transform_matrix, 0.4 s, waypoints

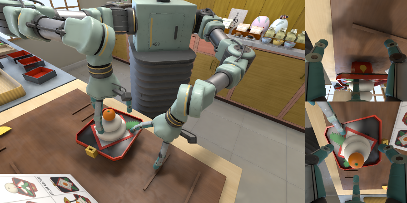R 449 -281 164, 1 0 -100, 18 -98 0, 120, tips 0 -67 147, 58 34 147, -59 35 147. L 511 -141 60, -20 -32 -93, 98 -7 -19, 142, tips 0 82 147, 71 -41 147, -72 -42 146. Base. Camera 825 -236 515, -75 20 -63, 22 97 5
right matrix: 0.983 0.182 0.008 0.449 0.182 -0.983 -0.001 -0.281 0.008 0.003 -1.000 0.164; gripper: 0.120; thumb: 0.000 -0.067 0.147; index: 0.058 0.034 0.147; middle: -0.059 0.035 0.147
left matrix: 0.003 0.980 -0.199 0.511 0.945 -0.068 -0.320 -0.141 -0.328 -0.187 -0.926 0.060; gripper: 0.142; thumb: 0.000 0.082 0.147; index: 0.071 -0.041 0.147; middle: -0.072 -0.042 0.146
base: 0.000 0.000 0.000

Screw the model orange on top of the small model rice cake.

right matrix: 0.983 0.182 0.007 0.449 0.182 -0.983 -0.001 -0.281 0.007 0.003 -1.000 0.155; thumb: 0.000 -0.068 0.147; index: 0.059 0.034 0.147; middle: -0.060 0.035 0.147
left matrix: 0.004 0.981 -0.196 0.511 0.947 -0.067 -0.314 -0.141 -0.321 -0.184 -0.929 0.059; middle: -0.068 -0.039 0.148
